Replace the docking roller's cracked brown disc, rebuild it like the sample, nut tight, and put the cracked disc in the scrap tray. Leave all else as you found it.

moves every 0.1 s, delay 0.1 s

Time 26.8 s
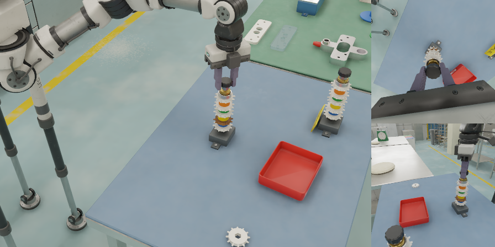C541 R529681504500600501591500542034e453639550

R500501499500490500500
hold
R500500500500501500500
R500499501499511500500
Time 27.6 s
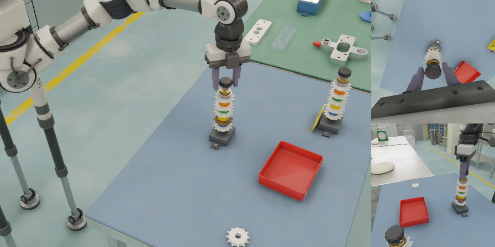C541 R529681504500600500598500518046e453640550

R500500500500558499500
R500500500500558499500
R500500500500558500500
R500500500500558500500
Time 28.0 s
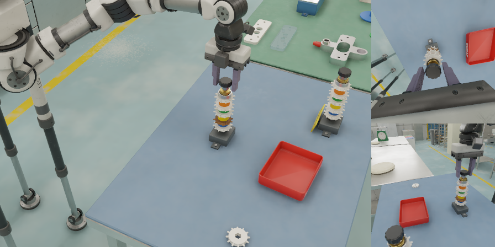C541 R529681503500600500581500441046e455643551

R500500500500558500500
R500500500500558499500
R500500500499558499500
R500500500499558499500
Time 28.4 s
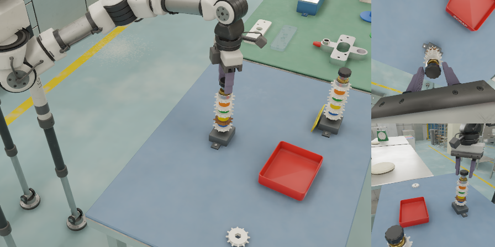C541 R529681503500600500512500401046e456646551

R500500500500558500500
R500500500500558500500
R500500500500559500500
R500500500500558499500
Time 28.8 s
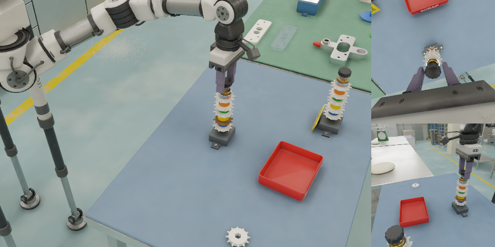C541 R529681503500600500436500423046e457648552

R500500500500558499500
R500500500500558500500
R500500500500558500500
R500500500500558500500
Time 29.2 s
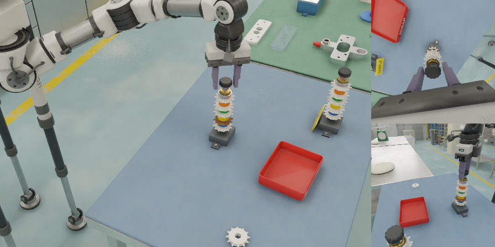C541 R529681504500600500400500494046e458650552

R500500500499558499500
R500500500500558499500
R500500500500558500500
R500500500500559500500
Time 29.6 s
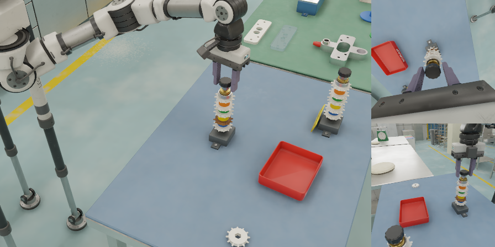C541 R529681503500600500427500569046e458652552

R500500500500558500500
R500500500500558499500
R500500500500556499500
R500500500500546500500
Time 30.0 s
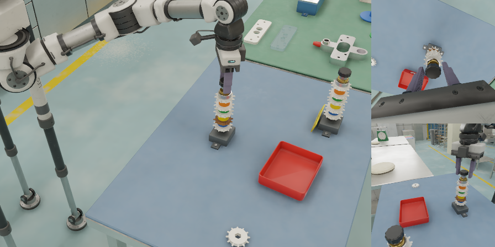C541 R529681503500600500500500600046e459654552

R500500500500534500460
R500500500500520500460
R500500500500510500460
R500500500500503500461
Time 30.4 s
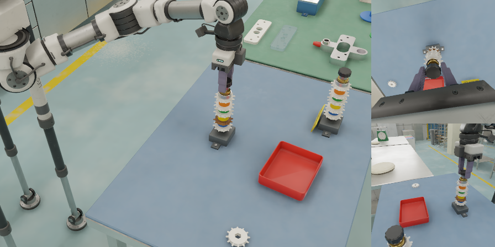C541 R529681504500600500541500591034e459654552

hold
hold
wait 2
R500500500500489500500
R500500500500477500500
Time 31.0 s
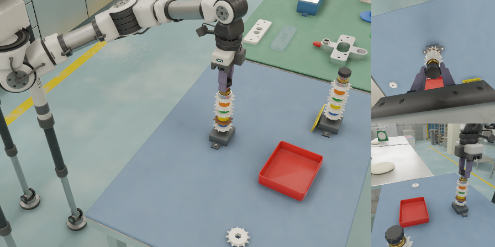C541 R529681503500600500542500591033e459654552

R500500500500461500500e497491501
R500500500500450501500
R500500500500443501500
R500500500500442501500
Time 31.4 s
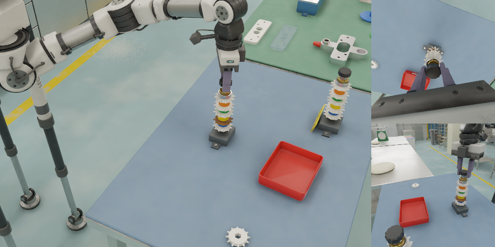C541 R529681503500600500485500599033e458652552

R500500500500441501500
R500500500500441501500e497492500
R500500500500441501500
R500500500500442501500
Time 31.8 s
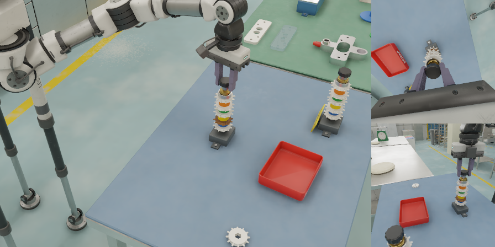C541 R529681503500600500417500556033e458650552

R500500500500442501500
R500500501500442501500
R500500501500441501500e499498499
R499500501500441501500
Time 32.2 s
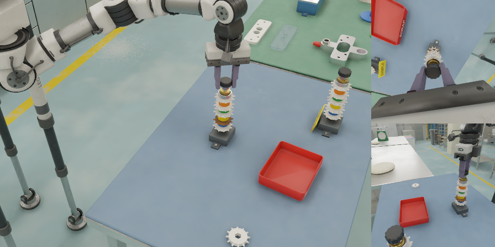C541 R529681503501600500402501479033e456647552

R499500500500441502500
R499500500500442502500
R499500500500442502500
R499500500499442502500
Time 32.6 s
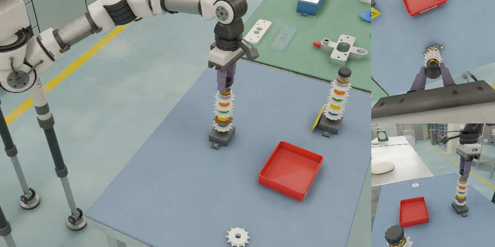C541 R529681503501600500449501414033e456645552

R499500500499441501500
R499500500499441501500
R499501500499442501500
R499501500499442501500
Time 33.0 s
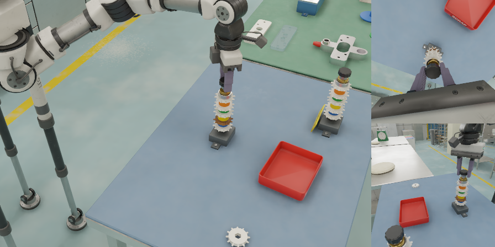C541 R529681504501600501529500404033e455642551

R499501500499442501500
R499501500499441501500e499498500
R499501499499441501500e502504502
R499500499499442501500e502505502
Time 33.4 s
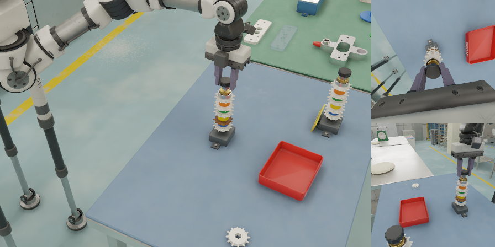C541 R529681504500600500590500456033e454640550

R499501499500442501500
R499501500500444501500
R500501500500454501500
R500501500500466501513
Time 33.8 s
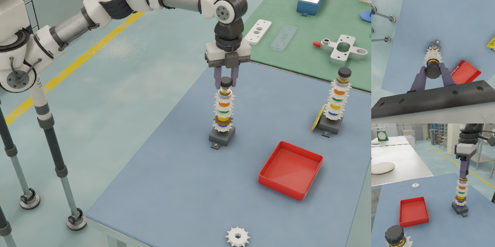C541 R529681504500600500595499532033e453640550

R500501499500480501500
R500501499500490501500
hold
R500501500499501501500
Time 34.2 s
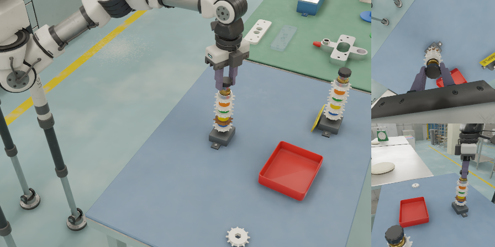C541 R529681504500600500583499555037e453638550

R500500500500511500500
R500499501500522500500
R499500500500538500500
R500500500500550500500
